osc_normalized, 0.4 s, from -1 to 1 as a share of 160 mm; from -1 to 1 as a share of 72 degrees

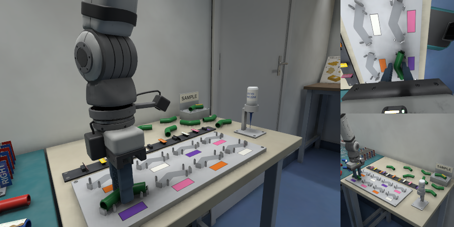R 410 212 28, 1 0 -100, -97 -24 -1, 25. Camera 113 238 235, 89 -37 -25, -39 -92 -4

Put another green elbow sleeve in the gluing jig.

[0.004, 0.002, 0.049, 0.000, 0.000, 0.000, 0.35]
